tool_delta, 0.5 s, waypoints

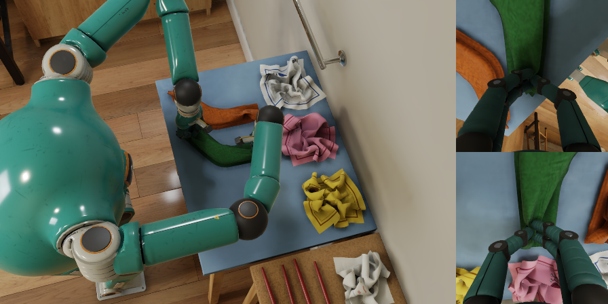R 161 1392 626, -2 100 5, -27 -6 96, 0, tips 0 -5 147, 12 7 147, -12 7 147. L -47 1391 684, 1 100 0, -68 0 -73, 0, tips 0 6 147, 12 -6 148, -12 -6 147. Base. Camera 2180, 4 91 41, 100 -5 0

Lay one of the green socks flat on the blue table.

R500503502500500500500t500512495i500492497m500492497 L500498502500500500500t500487494i500509496m500508496 B500500500
